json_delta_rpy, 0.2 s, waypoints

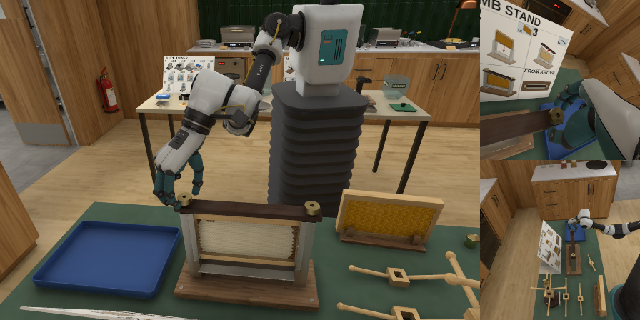R 549 -475 251, 0 1 -100, 64 -77 -1, 38, tips 15 21 124, 24 73 126, 6 73 125, -10 41 64, -22 40 58. Base. Camera 1013 -396 599, -86 7 -50, 9 100 -2

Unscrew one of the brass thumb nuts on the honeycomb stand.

{"arm": {"position": {"x": 0.5, "y": 0.8, "z": 0.0}, "rotation": {"roll": -0.7, "pitch": 0.2, "yaw": -28.5}, "grip": 0.32, "thumb": {"thumb_x": 0.8, "thumb_y": 4.1, "thumb_z": 0.0}, "index": {"index_x": -1.0, "index_y": -3.0, "index_z": 0.0}, "middle": {"middle_x": 0.0, "middle_y": -1.0, "middle_z": 0.0}, "ring": {"ring_x": 0.0, "ring_y": -0.8, "ring_z": 1.5}, "little": {"little_x": 0.7, "little_y": -0.6, "little_z": 1.4}}}
